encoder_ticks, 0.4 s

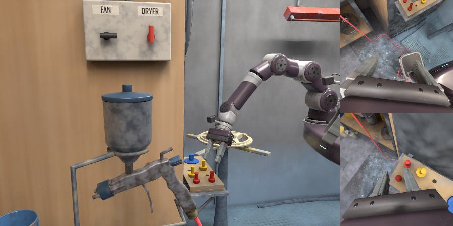R joints -18 37 29 74 75 25 76, 561 97 101, 33 52 -79, 84 -55 -1, 41. L joints 55 -18 1 145 33 51 78, 244 317 271, 39 -20 -90, -44 -90 0, 94. Torso joints 701. Base. Camera 632 1087 473, 10 -98 -19, -100 -10 0
1839,2472,2383,2895,2897,2335,2911,41,2672,1842,2059,3702,2418,2633,2936,94,701,0,0,2048

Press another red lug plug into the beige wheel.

1837,2493,2419,2859,2940,2331,2861,30,2673,1841,2059,3702,2418,2634,2935,94,701,0,0,2048
